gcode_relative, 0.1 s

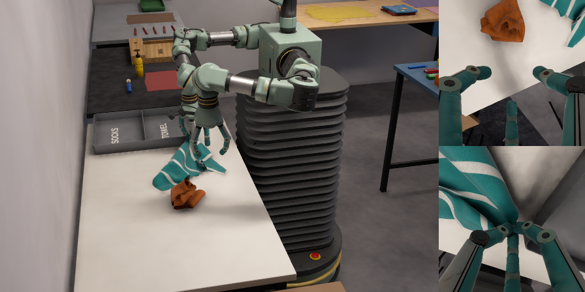R 433 98 64, 0 -1 -100, -3 -100 1, 2, tips 0 -6 148, 9 6 148, -8 7 148. L 423 473 204, 0 0 -100, -3 -100 0, 68, tips 0 42 146, 36 -21 147, -36 -21 147. Base. Camera 652 1897 977, -16 -87 -47, -98 19 -2

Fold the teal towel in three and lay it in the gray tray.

T1 G91 G1 X-0.1 Y-2.2 Z-2.5 A0.0 B0.0 C0.0 S31.4
T2 G91 G1 X0.3 Y-1.3 Z-1.5
